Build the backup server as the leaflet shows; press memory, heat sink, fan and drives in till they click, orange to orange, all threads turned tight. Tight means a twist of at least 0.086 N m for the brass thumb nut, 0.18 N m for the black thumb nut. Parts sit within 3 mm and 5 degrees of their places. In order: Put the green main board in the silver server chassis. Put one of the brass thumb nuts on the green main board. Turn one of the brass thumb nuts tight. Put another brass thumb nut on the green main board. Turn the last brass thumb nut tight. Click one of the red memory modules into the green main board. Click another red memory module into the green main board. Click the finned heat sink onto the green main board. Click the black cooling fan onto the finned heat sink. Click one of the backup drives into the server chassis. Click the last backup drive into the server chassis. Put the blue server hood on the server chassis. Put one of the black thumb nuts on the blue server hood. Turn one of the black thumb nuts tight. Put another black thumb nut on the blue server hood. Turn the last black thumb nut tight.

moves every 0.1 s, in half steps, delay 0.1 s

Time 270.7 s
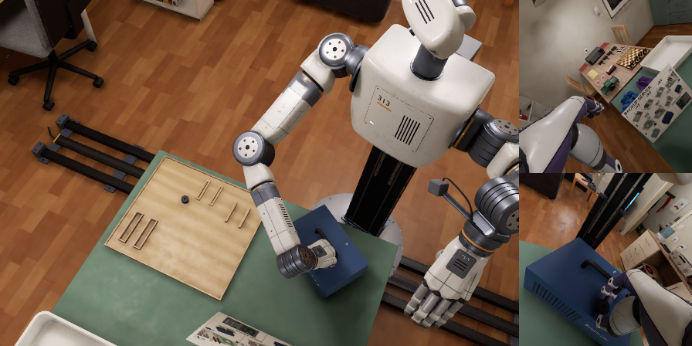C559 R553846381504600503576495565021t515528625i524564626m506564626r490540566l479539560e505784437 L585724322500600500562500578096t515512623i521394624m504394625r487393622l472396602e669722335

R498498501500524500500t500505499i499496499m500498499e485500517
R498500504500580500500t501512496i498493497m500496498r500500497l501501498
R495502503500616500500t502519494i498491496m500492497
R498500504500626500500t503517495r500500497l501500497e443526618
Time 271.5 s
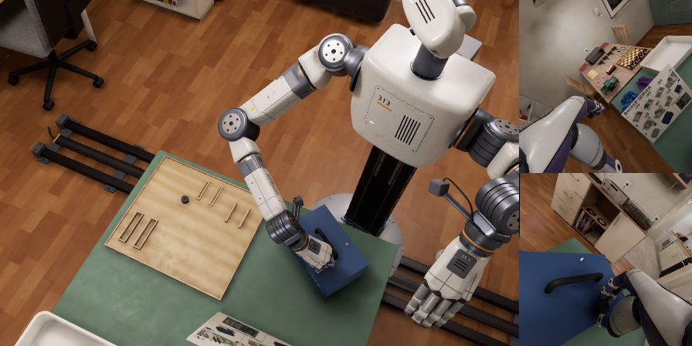C559 R552846382504600498592496462017t514531624i524563626m507563625r490540561l479540555e495789460 L585724322500600500562500578096t515512623i521394624m504394625r487393622l472396602e669722335

R503500505499598498500
R505500504499594498500m499492497r500501497l500501498
R505500504497598499500
R507498503498604501500
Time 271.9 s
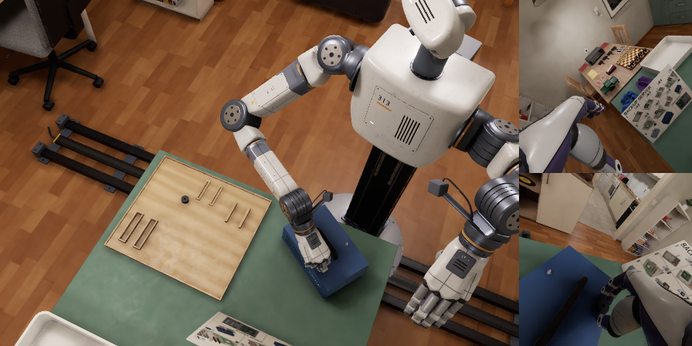C559 R552846382502600496539495408017t514531624i523563626m506563625r490541558l479540553e499799476 L585724322500600500562500578096t515512623i521394624m504394625r487393622l472396602e669722335

R507498503498614501500t504516495r500501499l500501498
R507498500500622500500
R506498498498626501500
R506498498498614501500i499489496r499501499
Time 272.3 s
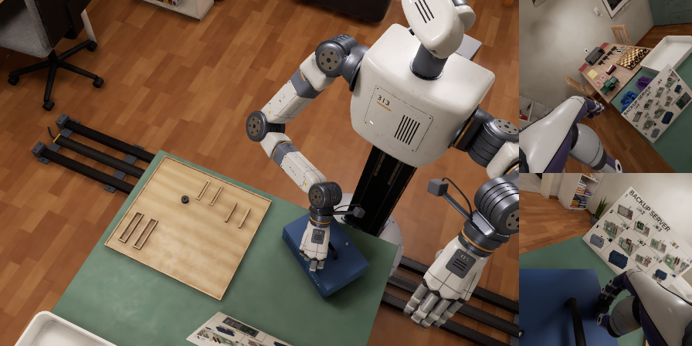C559 R553846382498600496459495409017t514531624i523563626m506562624r490542557l478541551e522817477 L585724322500600500562500578096t515512623i521394624m504394625r487393622l472396602e669722335

R504498500498570501500
R504498500t503511497i499493498m500495498
Rt501502500i499499500m500499500r501500500
R504498500500486500500t500498500i499502500m500501500
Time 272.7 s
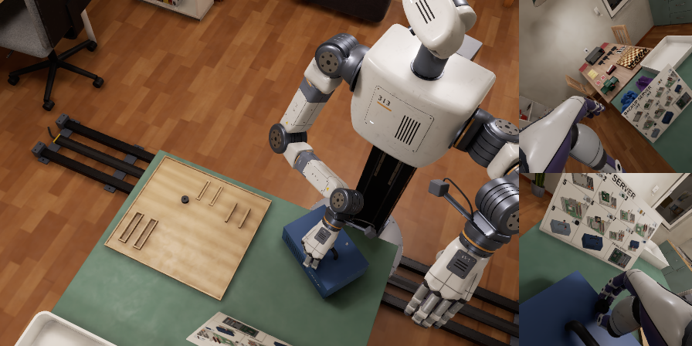C559 R553846382497600496434495425018t514530624i524564626m506563625r490542556l478541551e533821474 L585724322500600500562500578096t515512623i521394624m504394625r487393622l472396602e669722335

R502498499500442500500t500496500i499504500m500503500e431476523
R500500500500400500500t500496500i500504500m500504500
R498500501500380500500
R497500502499378498500e370410513
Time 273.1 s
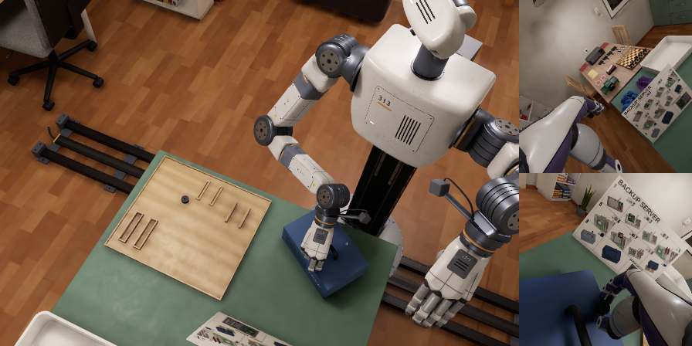C559 R553847382498600495487495401026t514526624i523568626m506567625r491542556l478541551e514813479 L585724322500600500562500578096t515512623i521394624m504394625r487393622l472396602e669722335

R496498500501386497500i500501500r499499502l500499501
R496498500501394497500t501499500m500501500r499499504l501497503
R496496498501402497500l500498505
R495498496499406498500
